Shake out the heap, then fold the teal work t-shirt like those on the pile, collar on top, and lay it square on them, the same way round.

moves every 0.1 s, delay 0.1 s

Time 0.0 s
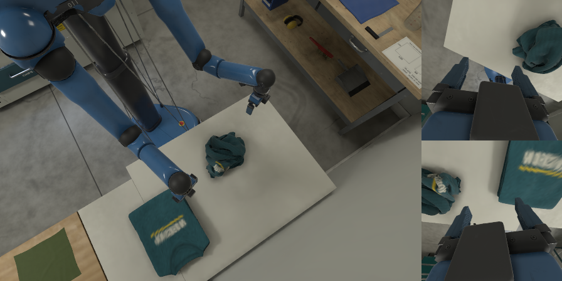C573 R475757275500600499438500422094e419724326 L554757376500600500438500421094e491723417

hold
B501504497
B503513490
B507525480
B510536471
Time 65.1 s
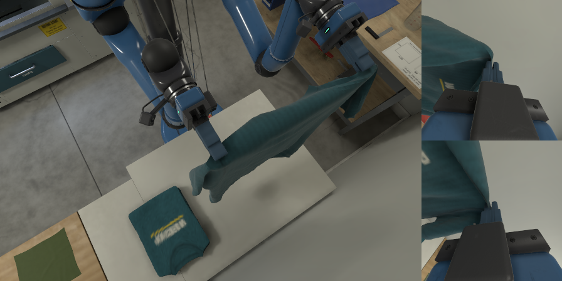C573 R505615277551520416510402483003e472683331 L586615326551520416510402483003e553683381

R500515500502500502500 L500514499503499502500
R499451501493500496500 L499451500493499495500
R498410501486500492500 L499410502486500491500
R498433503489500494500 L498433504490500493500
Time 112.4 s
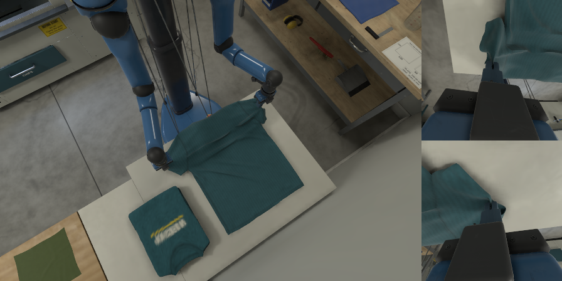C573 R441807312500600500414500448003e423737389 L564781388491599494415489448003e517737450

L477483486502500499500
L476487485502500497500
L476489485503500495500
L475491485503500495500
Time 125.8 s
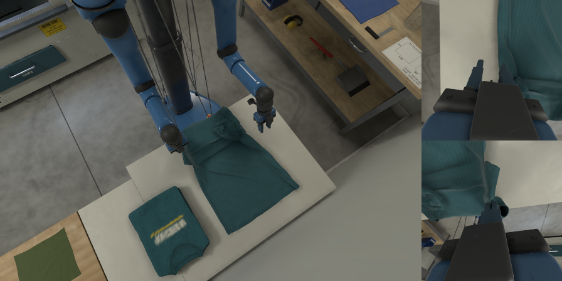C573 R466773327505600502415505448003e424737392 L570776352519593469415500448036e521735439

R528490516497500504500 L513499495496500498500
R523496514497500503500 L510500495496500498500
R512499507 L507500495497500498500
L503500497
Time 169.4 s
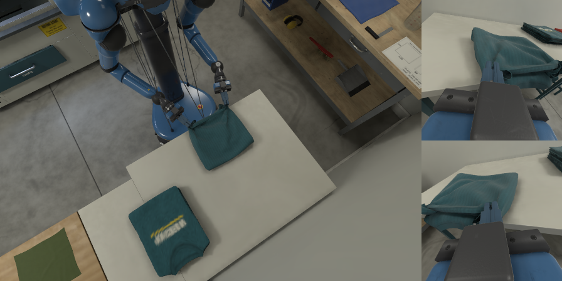C573 R472799366575514435435500424004e363770445 L524799397523514404403500477004e465768515

R500507500499499498500 L501508501498501500500
R500507500499498499500 L502507501498501500500
R500506500 L501504500
R501503501500499499500 L501503500
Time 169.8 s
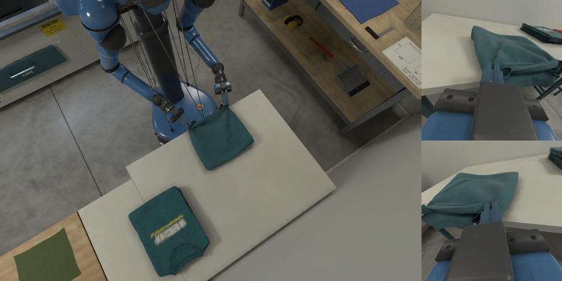C573 R472802366576511436436500424004e364770445 L524802398521511403402500478004e463769513

L500501500
R500500500
hold
hold
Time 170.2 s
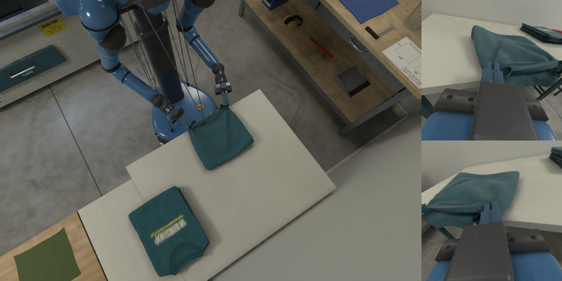C573 R472802366576510436436500423004e364770446 L524802398521510403402500479004e463769512

hold
hold
R500500500500500500526 L500500500500500500526
hold
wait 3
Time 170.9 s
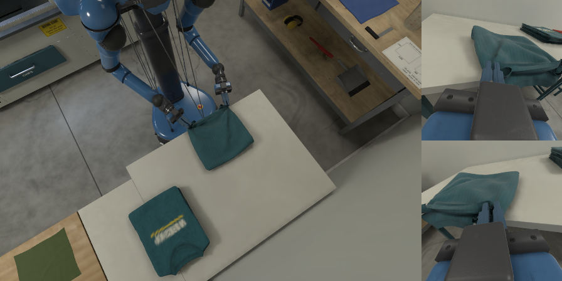C573 R472802366576510436436500423025e364770446 L524802398521510403402500478018e463769512

hold
hold
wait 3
B496500500
B484502500
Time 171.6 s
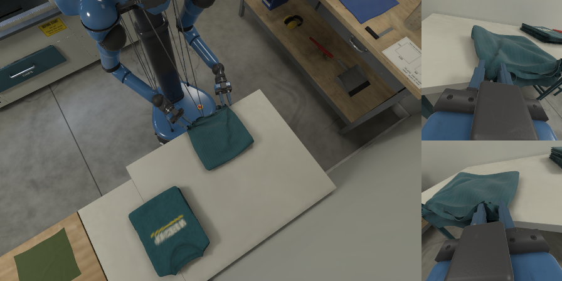C573 R472802366576510436436500423030e364770446 L524802398521511403402500479030e463769513

B469504500
B457505500
B450506500
B449506501
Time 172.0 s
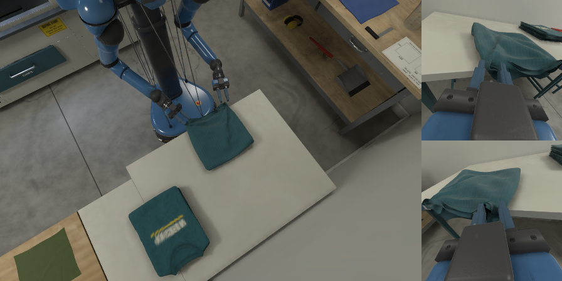C573 R467803376576511436436500423030e359771457 L520803408521511403402500479030e458769523

B455505501
B466503500
B482502500
hold
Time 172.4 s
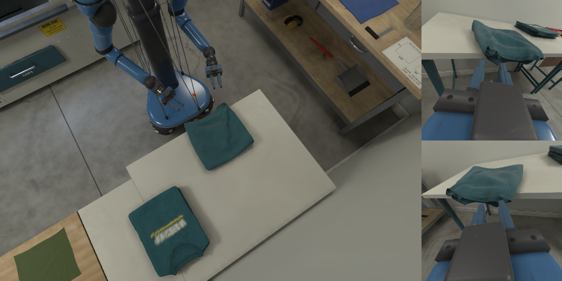C573 R458802396577510436436500423030e351770475 L511802428521510403402500478030e450769541

hold
hold
hold
hold
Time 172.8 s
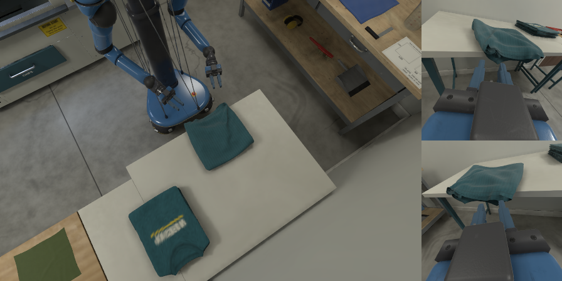C573 R459803395577511437436500423030e351770476 L511803427522511403402500478030e449769542

hold
hold
hold
hold
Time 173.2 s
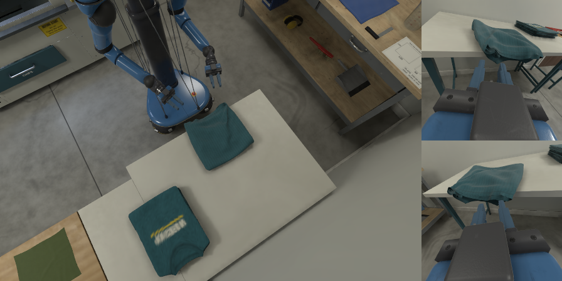C573 R458802396577510437436500423030e351770476 L511802428522510403402500478030e449769543

hold
R500500499498500503512 L500499500499500503514
R501500498495501506500 L501500498499499507500
R502501497493502508500 L502501496499499511500
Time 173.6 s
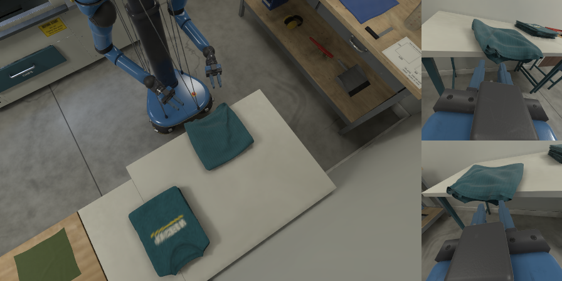C573 R458802396576511436436496423030e351771475 L511802428521510403402496478030e450770542

R502502496492502510500 L502501495498499513500
R502503495491501512500 L503501495498498515500
R502502494490501513500 L503501495498498516500
R502502495490502513500 L502500495498499516500
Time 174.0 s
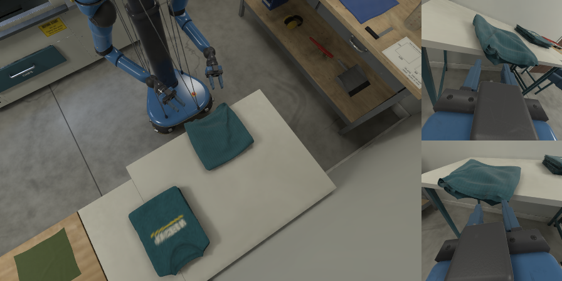C573 R459803394573514433436480426042e351771473 L512803426521512403405478476044e451770542

R502503495490502513500 L502501494498499516500
R503504494490501513500 L503501494498498516500
R503503493489502513500 L502501494498498516500
R503502494489502513500 L502501493498499516500
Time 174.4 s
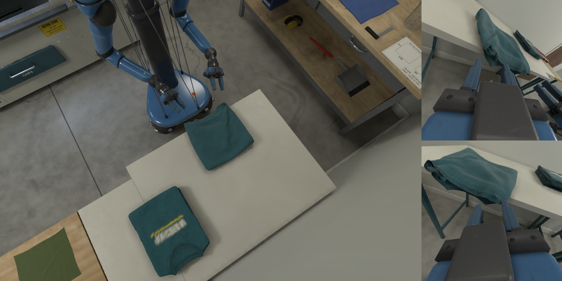C573 R460804391568517429442453433042e353773469 L513803423520514403416452475044e453772540

R502503494490501513500 L502501493498499516500
R502503494490502513500 L503501494498498516500
R503502494490502513500 L502502494498498516500
R503503493490501513500 L502502493498499516500
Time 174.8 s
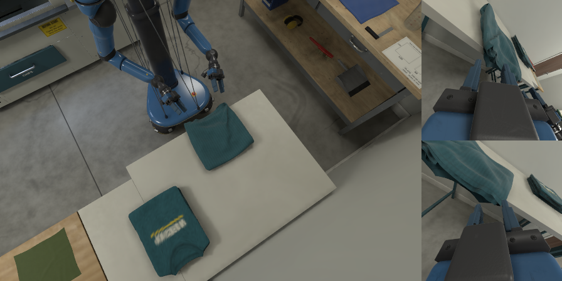C573 R462806389562518424452433444042e356775466 L514804420519516403431432475044e456773537

R503503493490502513500 L502501493498499516500
R503502493490502512500 L503501493498498516500
R503503494490501513500 L502501492497498516500
R503504493490501513500 L502501492497498516500
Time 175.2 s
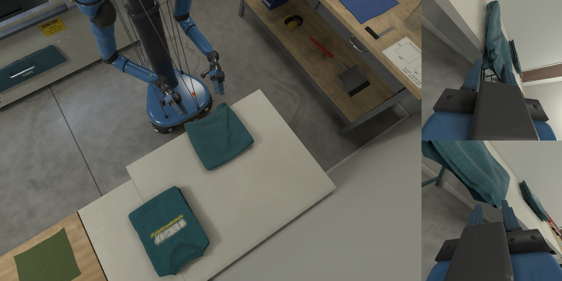C573 R463807385557518420466417457042e359777463 L515804417517517403451416477044e458775535

R504505493491501513500 L502502492498498516500
R504505492492501514500 L503502491498498515500
R504506492492501514500 L503503491497497515500
R504507492491501514500 L502503491497497516500
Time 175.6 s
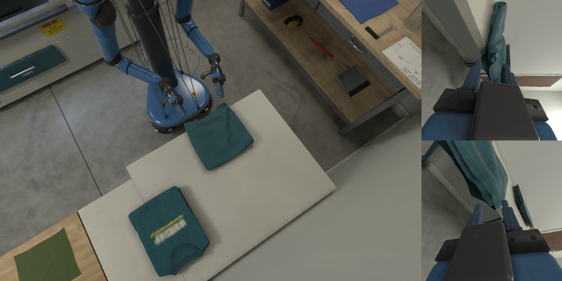C573 R465809382552518416484406470042e364778461 L516805413516517403473406479044e461776532

R505506492492500513500 L502502491497497516500
R506504490493500513500 L502502488498497515500
R507502487493501512500 L503501485498498513500
R507501485495501508500 L504500482498499509500
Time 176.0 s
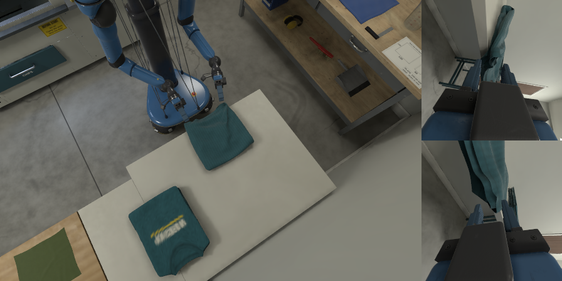C573 R467812378548518414504402482042e370780459 L517807408516517403497402482044e465778529

R508500484 L503500480
R507500488 L502500485
L500500494
hold
